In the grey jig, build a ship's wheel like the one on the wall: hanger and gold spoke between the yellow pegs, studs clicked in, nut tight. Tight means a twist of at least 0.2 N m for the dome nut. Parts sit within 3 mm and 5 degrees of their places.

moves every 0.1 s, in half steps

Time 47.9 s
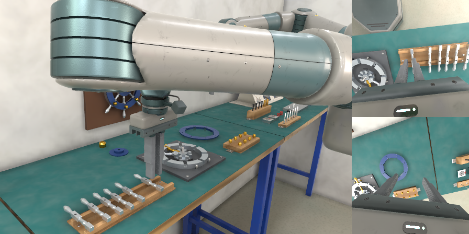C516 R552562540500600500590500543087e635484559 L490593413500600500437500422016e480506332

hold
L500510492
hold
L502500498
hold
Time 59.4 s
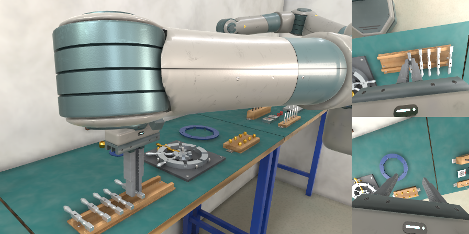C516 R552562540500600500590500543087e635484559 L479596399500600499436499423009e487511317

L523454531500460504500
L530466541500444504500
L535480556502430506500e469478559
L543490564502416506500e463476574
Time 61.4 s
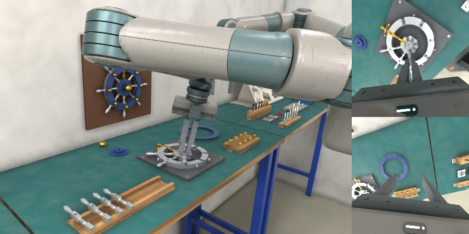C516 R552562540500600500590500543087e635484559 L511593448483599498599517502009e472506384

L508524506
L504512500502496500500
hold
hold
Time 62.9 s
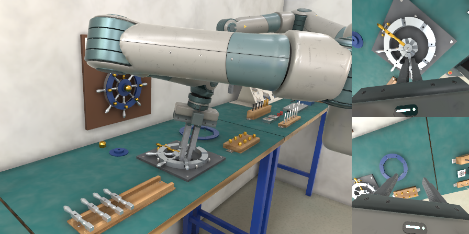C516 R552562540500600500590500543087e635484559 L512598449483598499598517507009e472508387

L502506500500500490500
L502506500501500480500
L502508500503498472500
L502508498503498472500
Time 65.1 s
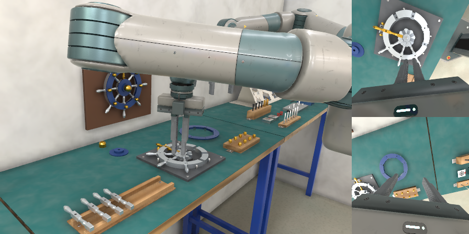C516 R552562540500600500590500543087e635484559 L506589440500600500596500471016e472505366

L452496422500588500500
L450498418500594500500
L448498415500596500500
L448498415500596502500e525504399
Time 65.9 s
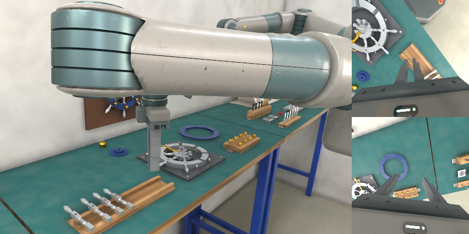C516 R552562540500600500590500543087e635485559 L489588414500600500522500402016e479508332

L450498416500596502500
L450498418500596502500
L452498420498592502500
L455502428498586500500
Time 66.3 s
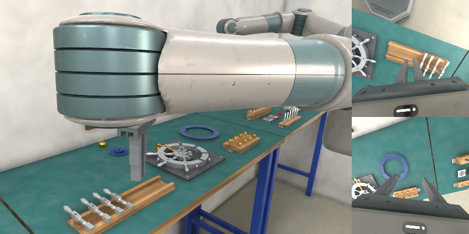C516 R552562540500600500590500543087e635485559 L480589401500600500470500405016e486511318

L461506436498576500500
L468516446500562500500
L476526457500550500500
L485532471500534502500
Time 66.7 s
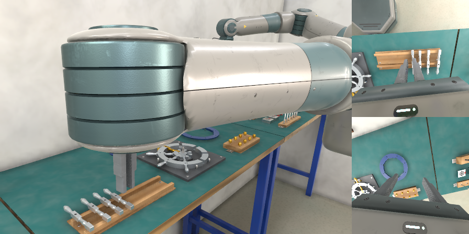C516 R552562540500600500590500543087e635485559 L475592393500600500440500420016e491514310

L493532484
L498522492
L500512498500502500500
hold
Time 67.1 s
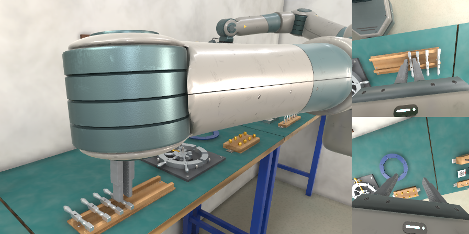C516 R552562540500600500590500543087e635485559 L474596391500600500435500424016e492515309

hold
hold
hold
L502496500
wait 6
L502506500
L502514500e496496508
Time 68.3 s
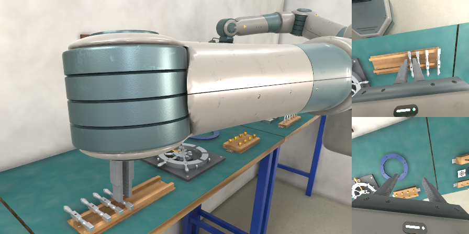C516 R552562540500600500590500543087e635485559 L474596391500600500435500424016e492515309

L502520500e494498508
L502520500e496498508
L502516500e498500508
hold
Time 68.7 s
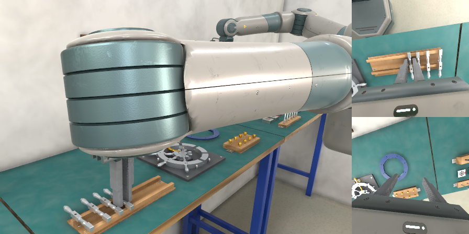C516 R552562540500600500590500543087e635484559 L474599391500600500435500424016e491515310

hold
L502498502500502502484
hold
hold
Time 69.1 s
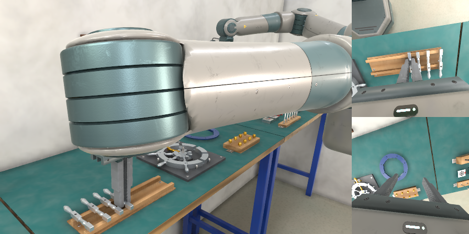C516 R552562540500600500590500543087e635484559 L473600391500600500435500424009e491515310

L504498500500500500500
hold
hold
L502484500
L502470500500498500500
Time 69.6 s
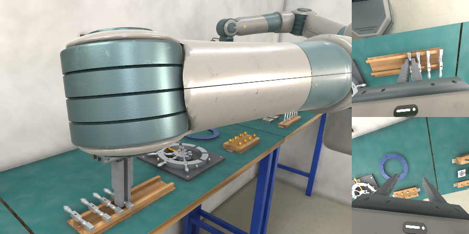C516 R552562540500600500590500543087e635484559 L474599391500600500435500424009e491515310

L508450506500490500500
L513442515500480500500
L523446525502464498500
L528458535502448498500
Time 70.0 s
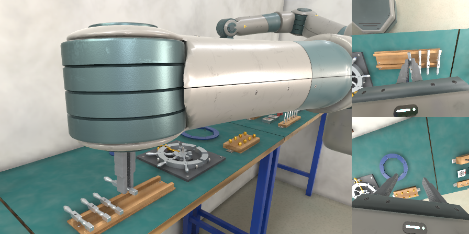C516 R552562540500600500590500543087e635484559 L475592393500600500442500418009e491513310

L538474548502432496500
L543486556502420496500e472484543
L549494564502410494500
L553496567502404494500
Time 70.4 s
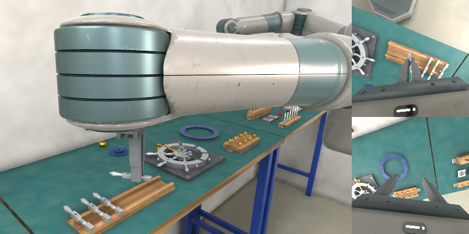C516 R552562540500600500590500543087e635484559 L482589403502600502486502401009e487511316

L555496571502400494500
L555498569502398494500
L555498571502396492500e467490565
L555498571500396492500e467486571
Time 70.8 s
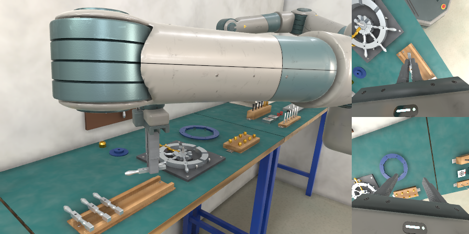C516 R552562540500600500590500543087e635484559 L491589414504600505542503409009e482510326

L555498571500398490500e469486573
L555498571500398490500e471490575
L555496571498398490500e471492575
L557498571499398488500e474492583
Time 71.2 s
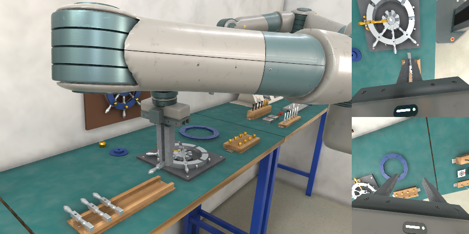C516 R552562540500600500590500543087e635484559 L499589425506600507584499446009e477508337

L557498571499398488500
L555498571499398488500
L555496571497398488500
L555496571497398486500
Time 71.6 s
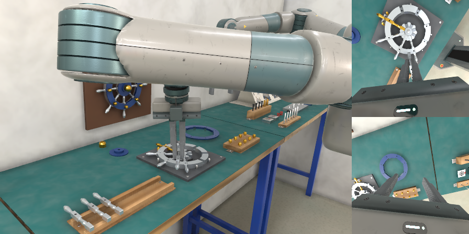C516 R552562540500600500590500543087e635485559 L508589437508599509600492500009e474507350

L555498569497398486500e486496585
L553500567497400486500
L549502562497408486500
L545506556497418488500
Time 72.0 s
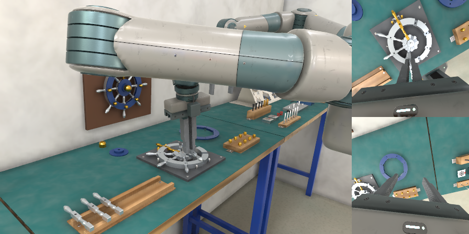C516 R552562540500600500590500543087e635484559 L516589447510599512585486551009e472507364

L538516548497432488500
L530528537496446490500
L519536523498462494500
L511536513
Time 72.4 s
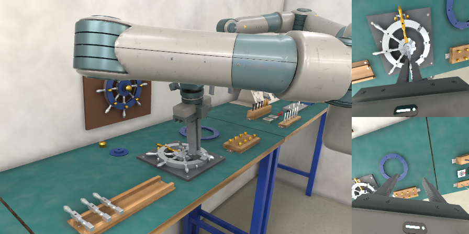C516 R552562540500600500590500543087e635484559 L521594453511599513565483574009e471510372

L506526504500490498500
hold
hold
hold
hold
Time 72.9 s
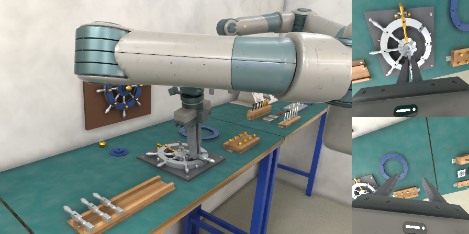C516 R552562540500600500590500543087e635484559 L521596454511598513563483576009e471512373

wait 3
L502504500500500502500
L502508500e500498508
L502508498
L500506498
